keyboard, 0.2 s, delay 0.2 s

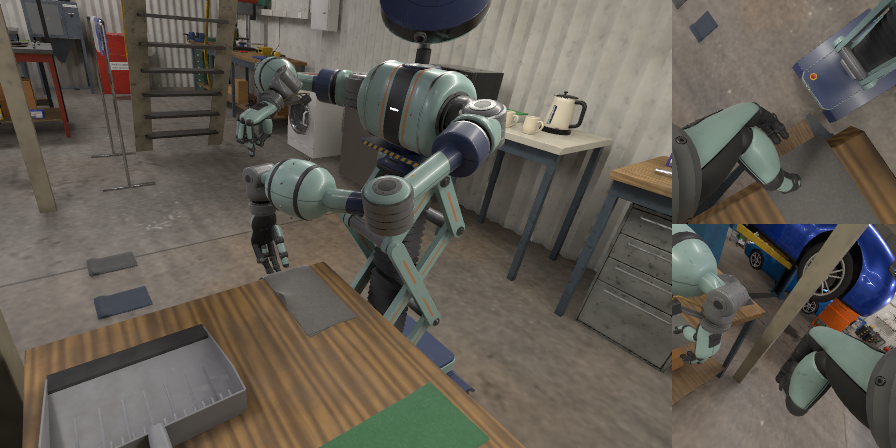R -197 322 993, -11 98 -13, -64 -18 -75, 0, tips 21 44 80, 18 48 125, 6 44 74, -10 40 66. L -90 529 768, 42 68 -60, 39 -73 -55, 57, tips 15 -11 124, 24 -82 125, 6 -83 125, -10 -41 66. Camera 1379, 4 46 89, 100 -9 0

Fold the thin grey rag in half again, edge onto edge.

L> d4 s5
